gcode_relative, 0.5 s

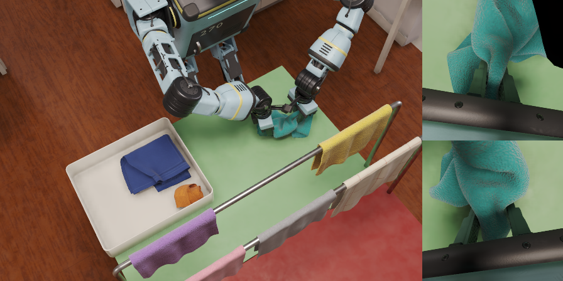R 438 -13 812, 9 20 -98, 92 -38 0, 40. L 468 96 836, 1 -8 -100, -100 0 -1, 17. Base. Camera 1150 -612 2372, -44 22 -87, 51 86 -4

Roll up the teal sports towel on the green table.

T1 G91 G1 X0.2 Y0.1 Z4.3 A0.0 B0.0 C0.0 S30.0
T2 G91 G1 X0.0 Y0.0 Z0.0 A0.0 B0.0 C0.0 S12.9
